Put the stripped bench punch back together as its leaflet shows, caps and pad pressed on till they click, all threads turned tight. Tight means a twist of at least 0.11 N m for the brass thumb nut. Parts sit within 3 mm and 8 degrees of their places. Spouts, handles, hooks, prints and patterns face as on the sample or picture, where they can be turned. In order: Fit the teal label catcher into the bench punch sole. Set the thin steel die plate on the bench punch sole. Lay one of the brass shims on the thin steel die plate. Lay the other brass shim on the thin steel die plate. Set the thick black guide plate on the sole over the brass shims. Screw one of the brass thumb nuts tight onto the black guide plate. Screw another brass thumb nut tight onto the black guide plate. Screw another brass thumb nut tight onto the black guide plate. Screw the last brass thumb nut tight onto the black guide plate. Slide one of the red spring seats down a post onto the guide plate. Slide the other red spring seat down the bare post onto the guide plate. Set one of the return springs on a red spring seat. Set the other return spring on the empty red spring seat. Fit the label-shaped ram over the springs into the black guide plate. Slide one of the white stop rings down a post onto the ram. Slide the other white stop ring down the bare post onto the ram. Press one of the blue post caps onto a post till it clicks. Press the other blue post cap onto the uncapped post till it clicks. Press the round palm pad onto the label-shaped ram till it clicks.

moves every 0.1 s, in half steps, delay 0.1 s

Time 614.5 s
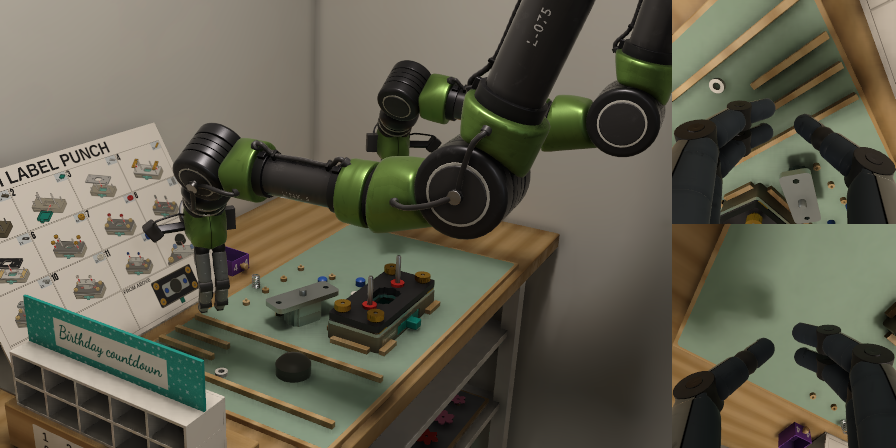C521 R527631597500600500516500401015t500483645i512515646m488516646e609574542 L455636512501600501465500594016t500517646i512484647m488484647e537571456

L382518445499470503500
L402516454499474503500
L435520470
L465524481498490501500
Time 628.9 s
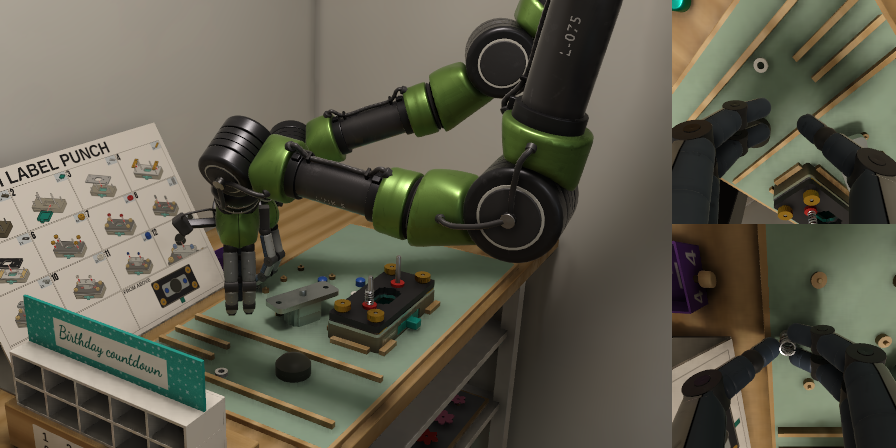C521 R469650562500600500590500456005t500489646i512511647m488511647e562554544 L470631503500600500486500599021t500520646i512481647m488481647e551574448

Rt500504497i500498498m500497498
Ri500497498
Rt500506498i500496499m500495498
Rt500505499
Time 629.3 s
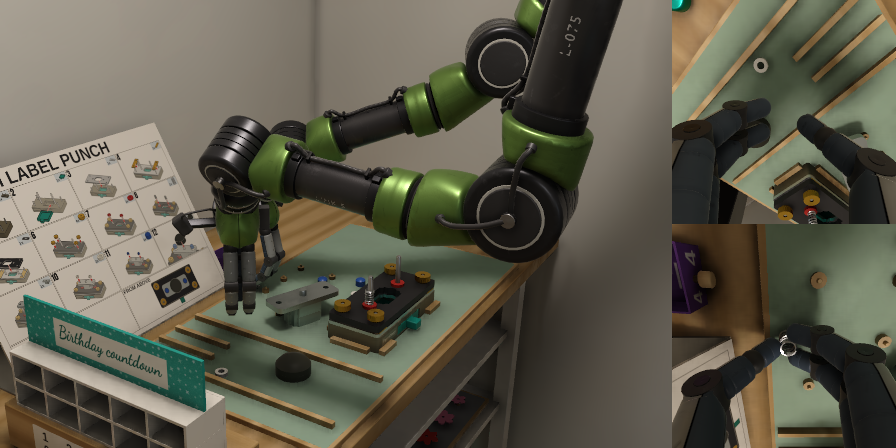C521 R469650562500600500590500456004t500489645i512511646m488510647e562554544 L470631503500600500486500599021t500520646i512481647m488481647e551574448

hold
hold
hold
R504484500
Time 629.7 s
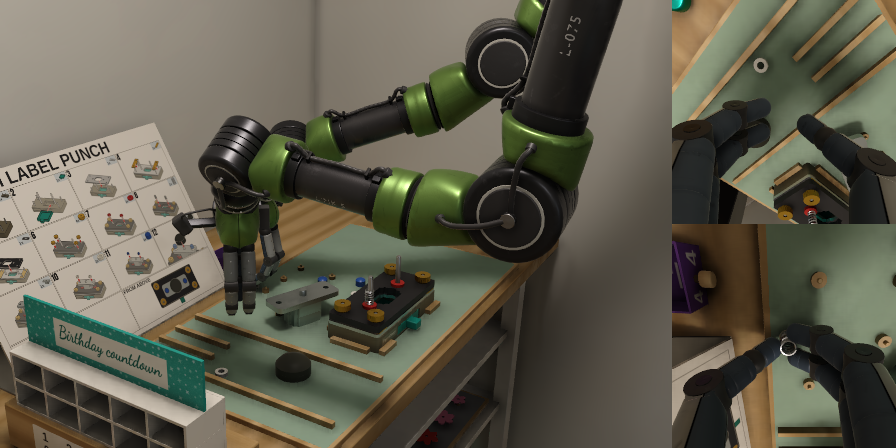C521 R469650562500600500590500456003t500490646i512511647m488510647e562554544 L470631503500600500486500599021t500520646i512481647m488481647e551574448

R509468499
R526450493500502500500
R554442486
R588438475
